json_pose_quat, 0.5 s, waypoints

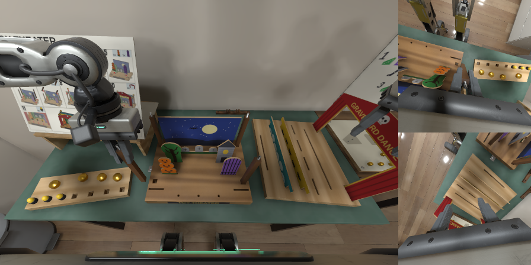R 288 -366 282, -1 0 -100, 71 71 0, 60. L 282 178 216, -25 0 -97, -2 100 1, 13. Base. Head 0 52. Camera 115 0 527, 61 0 -79, 0 -100 0
{"right": {"position": [0.288, -0.366, 0.282], "rotation": [0.005, -0.384, -0.923, 0.000], "gripper": 0.060}, "left": {"position": [0.282, 0.178, 0.216], "rotation": [0.124, 0.008, -0.992, -0.002], "gripper": 0.013}, "base": [0.000, 0.000, 0.000], "head": [0.001, 0.909]}

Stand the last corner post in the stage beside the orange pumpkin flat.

{"right": {"position": [0.289, -0.366, 0.282], "rotation": [0.005, -0.384, -0.923, -0.001]}, "left": {"position": [0.288, 0.153, 0.198], "rotation": [0.120, -0.002, -0.993, -0.001], "gripper": 0.000}}
